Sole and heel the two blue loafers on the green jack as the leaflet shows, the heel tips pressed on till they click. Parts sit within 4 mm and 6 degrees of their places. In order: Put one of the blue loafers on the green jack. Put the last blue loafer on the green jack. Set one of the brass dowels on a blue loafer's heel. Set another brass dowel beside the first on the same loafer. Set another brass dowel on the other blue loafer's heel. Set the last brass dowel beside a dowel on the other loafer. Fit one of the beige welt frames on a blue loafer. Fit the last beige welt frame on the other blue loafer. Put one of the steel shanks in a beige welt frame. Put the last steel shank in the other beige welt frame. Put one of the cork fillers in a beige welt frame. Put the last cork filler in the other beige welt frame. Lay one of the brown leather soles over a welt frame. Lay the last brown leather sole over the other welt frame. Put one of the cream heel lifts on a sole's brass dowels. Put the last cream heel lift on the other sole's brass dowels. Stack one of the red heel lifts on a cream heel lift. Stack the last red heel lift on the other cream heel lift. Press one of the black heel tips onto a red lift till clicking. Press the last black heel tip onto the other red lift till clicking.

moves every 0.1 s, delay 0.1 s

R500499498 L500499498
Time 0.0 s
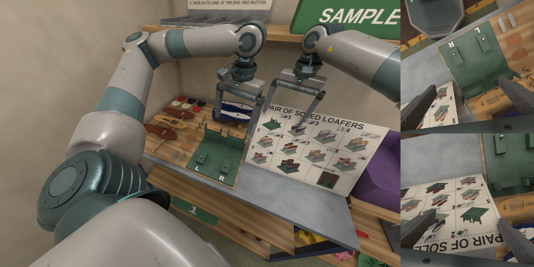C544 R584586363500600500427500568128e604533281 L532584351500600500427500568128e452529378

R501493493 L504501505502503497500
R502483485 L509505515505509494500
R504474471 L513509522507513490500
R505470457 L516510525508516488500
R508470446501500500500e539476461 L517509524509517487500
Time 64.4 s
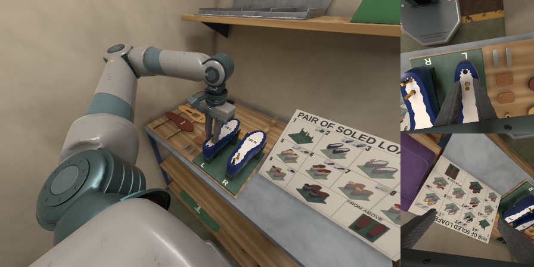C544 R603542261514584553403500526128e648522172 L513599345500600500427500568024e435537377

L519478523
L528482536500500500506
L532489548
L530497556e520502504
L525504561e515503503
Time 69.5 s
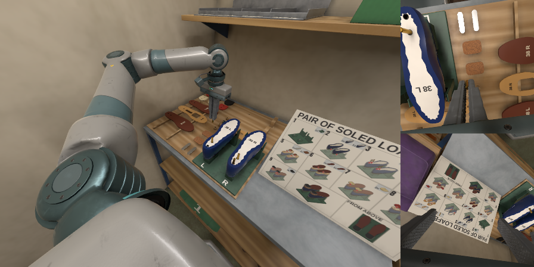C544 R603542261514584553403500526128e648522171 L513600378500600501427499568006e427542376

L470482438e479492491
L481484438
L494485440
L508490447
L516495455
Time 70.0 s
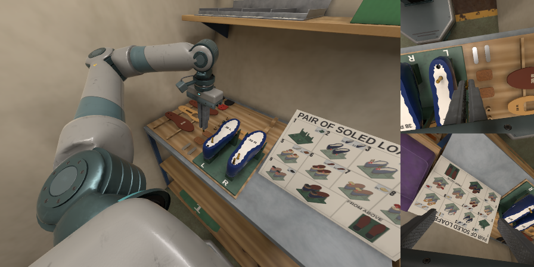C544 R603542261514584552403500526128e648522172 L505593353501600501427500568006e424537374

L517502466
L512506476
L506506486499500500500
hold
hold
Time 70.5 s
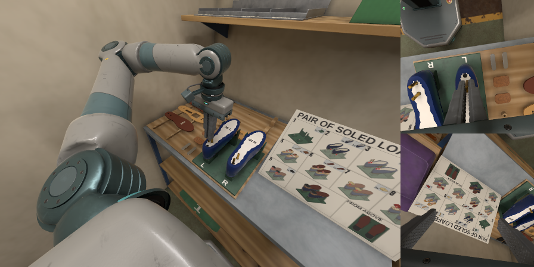C544 R603542261514584552403500526128e647522172 L509594342500600500427500568006e432535376

hold
hold
L499500498
L497501497
L496502495
L495502495
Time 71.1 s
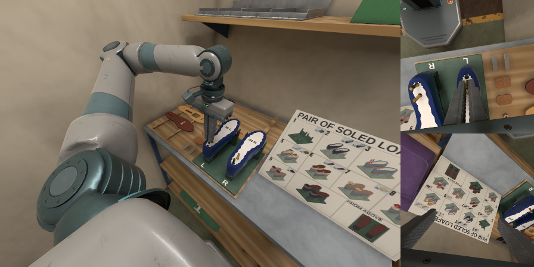C544 R603542261514584553403500526128e648522172 L509595341500600500427500568006e433535377

L495502495
L497502496
L498502497
L499504498
L499505499
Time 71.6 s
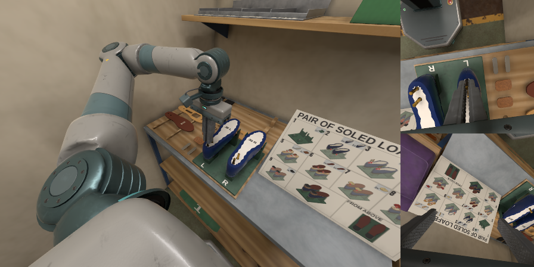C544 R603542261514584553403500526128e648522172 L508596339500600500427500568006e432536377

L499506499
L500506500
L499508499
L499507499
hold
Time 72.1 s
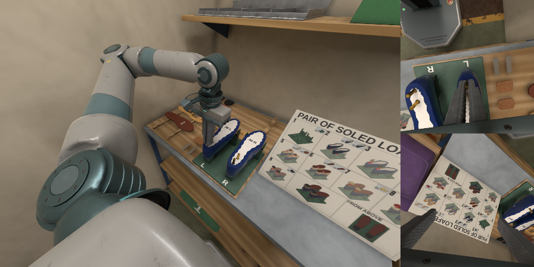C544 R603542261514584553403500526128e648522172 L508599339500600500427500568006e432538377

hold
hold
hold
L500500499500500500518
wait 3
L499500500
hold
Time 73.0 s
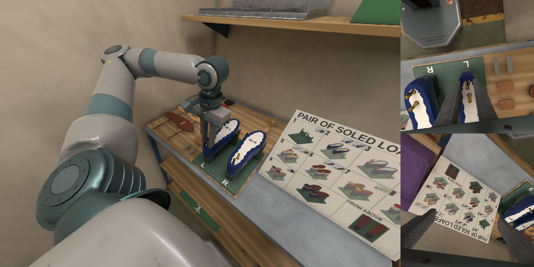C544 R603542261514584553403500526128e648522172 L508600339500600500427500568024e432538377

hold
L499491501500502500500
L497481505500506500500e495491497
L493476516500510500500
L489477528500513500540
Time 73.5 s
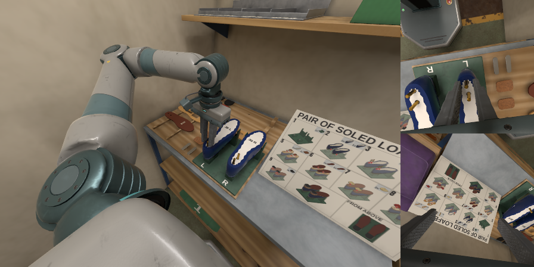C544 R603542261514584553403500526128e648522172 L508598340500600500429500570024e432537376

L485483538500515500540
L483488543500516500540
L482493545501517500519
L482497544501517500500
L483500544501518500500
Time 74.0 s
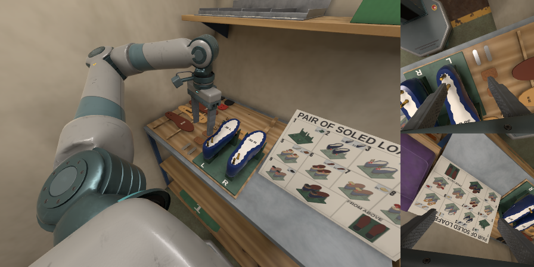C544 R603542261514584553403500526128e648522171 L502590357500600499447501585084e419540372

L483503543501519500500
L484506543501519500500
L484510543501519500500
L485513542501520501500e490507496
L485516542501520501500e490506496
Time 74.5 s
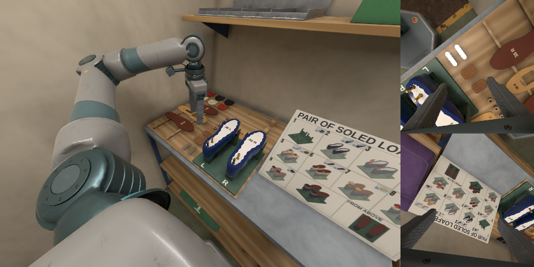C544 R603542261514584553403500526128e648522172 L495593376500600499472501596084e412545370

L486518541501521500500
L487520541501521500500
L488521541501521500500
L489522542501521500500
L489521542501521500500
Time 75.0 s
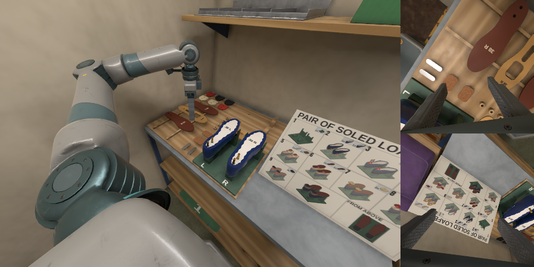C544 R603542261514584553403500526128e648522172 L490600392500600499500501600084e410547369

L490520544501521500500
L490518544501521500500
L491517546501521500500
L491515547501520500500
L492514548501520500500
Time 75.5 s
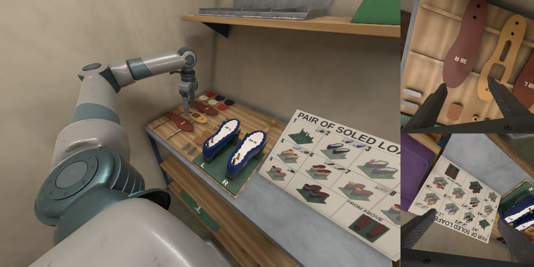C544 R603542261514584553403500526128e648522171 L486609411500600499530501595084e412550370

L492513549501519500500e519500508
L492513549501518500500
L492513546501517500500
L493513541501515500500
L495513532502512500500
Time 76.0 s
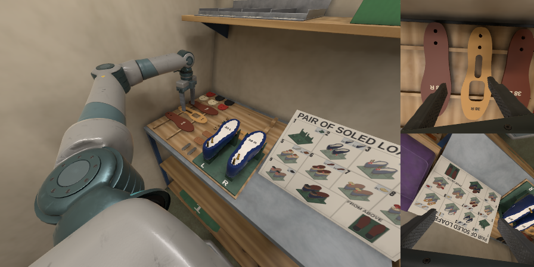C544 R603542261514584552403500526128e648522171 L482616432500600499555501584084e420551374

L498512523502509499500
L499509512
L500504505
hold
hold
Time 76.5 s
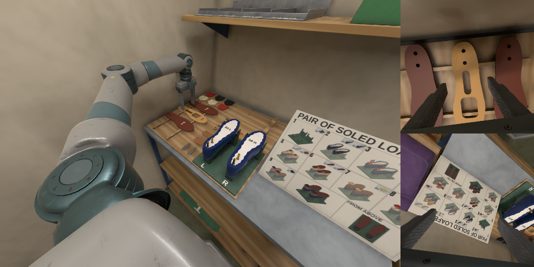C544 R603542261514584552403500526128e648522171 L481621441500600500565500576084e425553376

hold
hold
L499507499
L499514499
L499520499
L500521499
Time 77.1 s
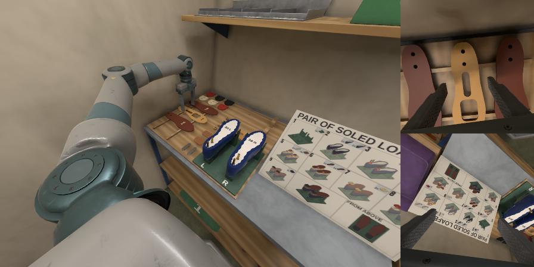C544 R603542261514584552403500526128e648522171 L480625441500600500564500576084e425554376

L500518499
L500514499
L500507499
hold
hold
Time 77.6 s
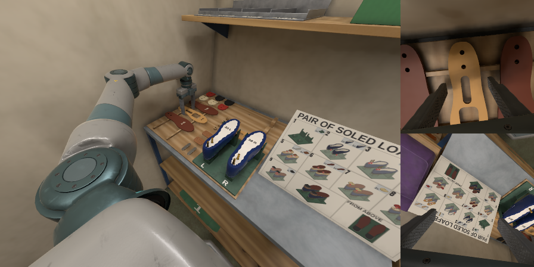C544 R603542261514584552403500526128e648522171 L481631441500600500565500576084e426556376

L499499499500500500471
hold
hold
hold
L500497498
L502487494500497500500
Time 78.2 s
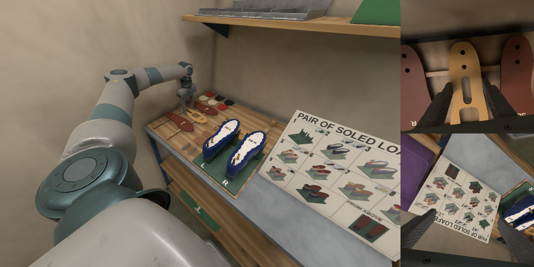C544 R603542261514584552403500526128e648522171 L480631441500600500565500576060e426557376

Re500501501 L505475488500494500500e498489499
L511463477500490500500e494485498
L516458467500487500500e492483497
L521457459500484500500
L523459455499482500500
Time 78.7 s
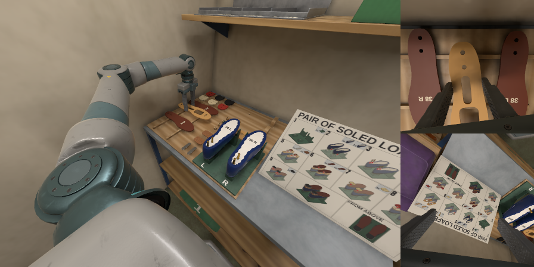C544 R603542261514584552403500526128e648521171 L484619434500600501555499584060e423552375

L524463454499481500500
L525465454499481500500
L525468454499481500500
L526470455499480500500
L527473455499480500500
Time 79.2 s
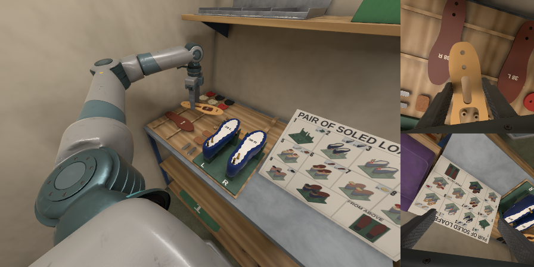C544 R603542261514584552403500526128e648521171 L495603414500600501527499596060e421546374

L529475456499480500500e513489504
L530478456499481500500e517487505
L530480457499481500500
L531483457499480500500
L532485457499480499500
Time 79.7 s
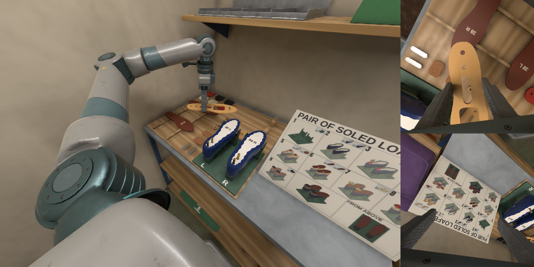C544 R603542261514584552403500526128e648522171 L507595398499600500502500600060e425543375

L533487457500480499500
L534489457500480499500e529489506
L534492457500480500500e533488506
L534494456499480500500e534486505
L533496455499481500500
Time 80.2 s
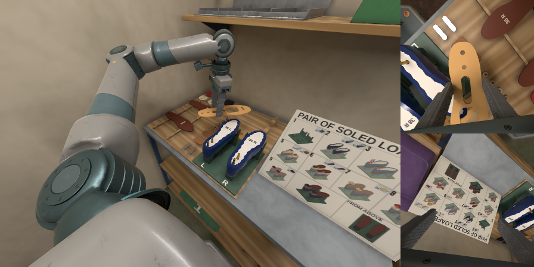C544 R603542261514584552403500526128e647522171 L522591378499600501469499595060e439537378

L532496453499481499500
L529497451500481499500
L527498450500481499500
L524498448500481500500
L520498446499482500500
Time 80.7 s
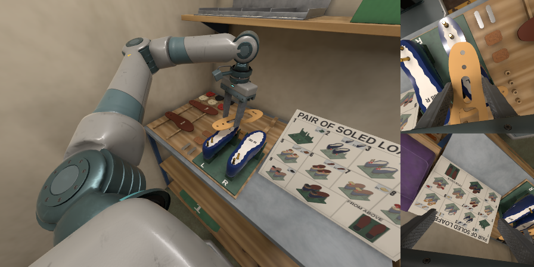C544 R603542261514584552403500526128e647522171 L535590358500600501444499583060e453532379

L517498444499483500500e535484497
L514499445499484499500
L510501450499486499500
L506505457499488500500
L503510470499491500500
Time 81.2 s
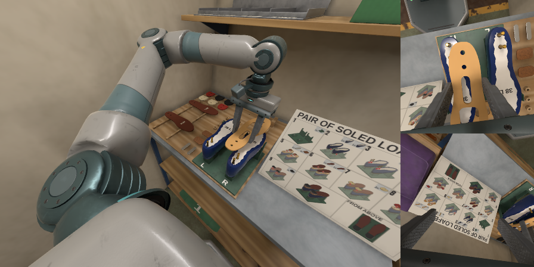C544 R603542261514584553403500526128e647521172 L541590338500600500428500570060e465527378

L501513482500494500500
L499511492
hold
hold
hold
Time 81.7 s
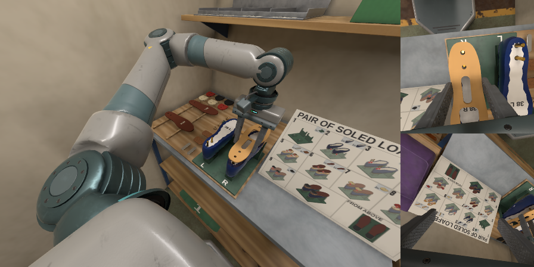C544 R603542261514584553403500526128e647522171 L541594332500600500424500565060e470527378

L499499499
hold
L499500499500499500500
L499501499
L498503499
L498505500
L499506500
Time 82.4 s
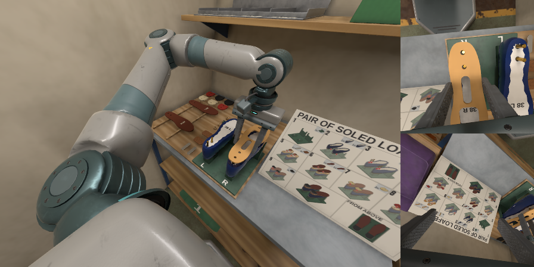C544 R603542261514584553403500526128e647522171 L541595332500600500423500564060e470528378

L499506500
L499506500
L499506499
L499507499
L499507499
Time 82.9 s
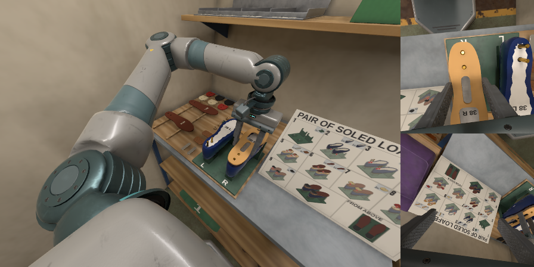C544 R603542261514584553403500526128e647522171 L541598332500600500423500564060e471530378

L499507500
L499506500
L499506500
L499506499
L499506499
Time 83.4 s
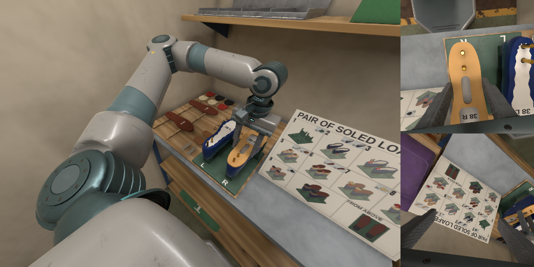C544 R603542261514584553403500526128e647522171 L541601332500600500423500564060e471531379

L499504499
hold
hold
hold
L499500500500500500516
hold
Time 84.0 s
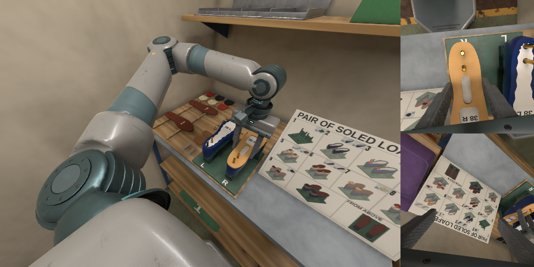C544 R603542261514584553403500526128e647522172 L541602332500600500423500564071e471532379

hold
hold
L498497500
L498486503500504500500
L497476508500509500493
L496472521500514500500
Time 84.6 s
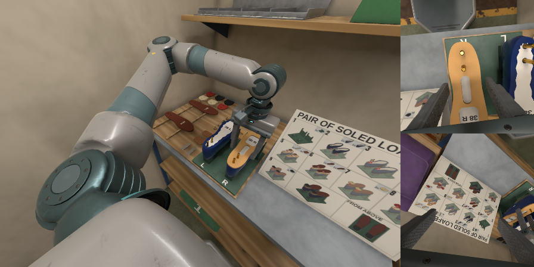C544 R603542261514584553403500526128e647522171 L541602332500600500424500565076e470532379

L493475533500517500500
L491482542500519500500
L490488546500520500500e472504502
L490492546500521500500
L489494546501522500500
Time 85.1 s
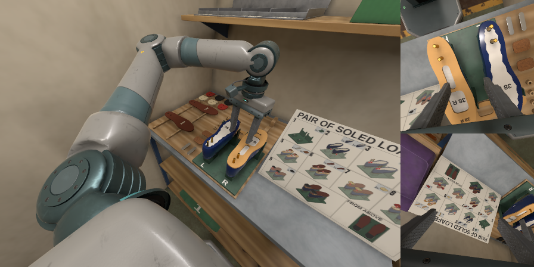C544 R603542261514584553403500526128e647522171 L539592347500600499444500583069e459531379

L489495545501522500500
L489496545501522500500
L489497544501522500500
L489497544501523500500
L490497544501523500500
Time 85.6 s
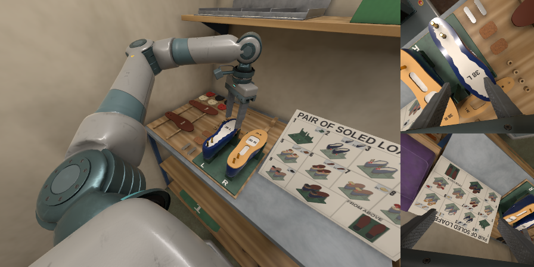C544 R603542261514584553403500526128e647522171 L534591366500600500473500596069e451535380

L491498543500523500500
L492500543500523500500
L494501544501523500500e496503500
L497504544501523500500
L501507542501523500500
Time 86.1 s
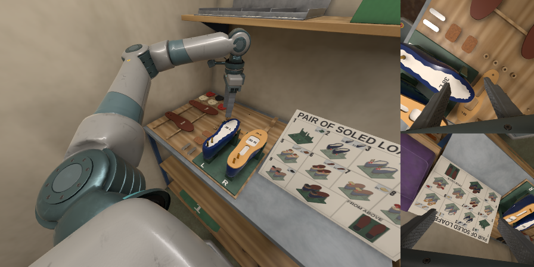C544 R603542261514584553403500526128e647522171 L532591383500600499503501600069e448538380

L509515537501523500500
L517522531501523500500
L526530520501524500500
L530535510501524500500
L531542501501524499500
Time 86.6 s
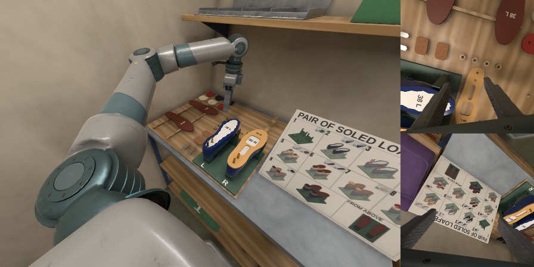C544 R603542261514584553403500526128e647522171 L537599399499600499540501592069e456543381

L528545496501523499500e526521502
L521546495501521499500e519519501
L513543496500518499500
L506536498500514500500
L502527499500511500500
